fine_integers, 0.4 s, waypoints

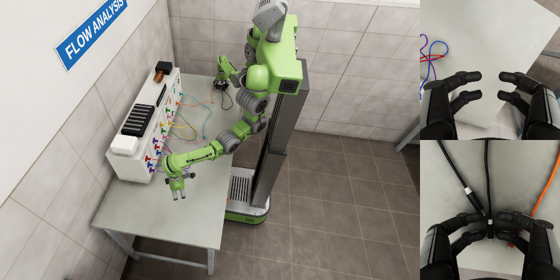R 316 -577 0, 0 0 -100, 97 24 0, 20, tips 18 -18 130, 18 18 130, -18 18 130, -18 -18 130. L 374 496 193, 0 0 -100, -40 92 0, 26, tips 18 21 131, 18 -21 130, -18 -21 131, -18 21 131. Base. Camera 125 1012 1284, 11 -62 -78, -98 -18 0
31610,-57671,-28,-19291,-24758,43,2028,1820,-1849,13042,1842,1779,13022,-1842,1775,13026,-1842,-1760,13007,37447,49606,19349,6369,-30762,76,2608,1846,2108,13103,1842,-2100,13032,-1842,-2104,13099,-1842,2108,13068,0,0,0

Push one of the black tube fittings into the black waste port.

31298,-55913,-133,-19376,-24755,32,2176,1821,-1908,13068,1842,1912,13070,-1842,1910,13076,-1842,-1894,13055,37429,49636,19343,6368,-30763,85,2598,1847,2102,13100,1842,-2147,13040,-1842,-2142,13095,-1842,2145,13064,16,0,1
